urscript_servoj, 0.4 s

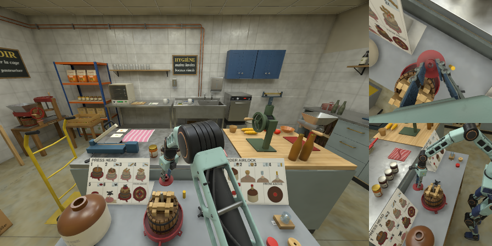R joints -22 42 -2 85 11 41 -31, 610 250 213, 18 17 -97, 69 -72 0, 32. Torso joints 403. Base. Camera 13 135 817, 93 0 -37, 0 -100 0
servoj([-0.3890, 0.7277, -0.0387, 1.4778, 0.1911, 0.7156, -0.5341])
rq_move(195)
set_torso([0.403])
set_base([0.000, 0.000, 0.0000])

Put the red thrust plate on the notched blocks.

servoj([-0.4381, 0.4705, -0.0428, 1.6744, 0.1644, 0.7797, -0.4767])
rq_move(218)
